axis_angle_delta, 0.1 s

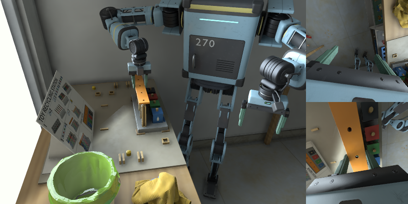R 279 -330 188, 0 1 -100, -50 86 1, 49. L 535 227 269, 0 0 -100, 0 -100 0, 110. Base. Camera 1264 110 771, -79 -30 -54, -35 94 1

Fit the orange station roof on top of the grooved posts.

right position: 0.0 0.0 -0.5; rotation: 0.23 0.96 0.14 0.1; gripper: 3.9
left position: 0.0 0.0 -0.1
base: 0.0 0.0 0.0
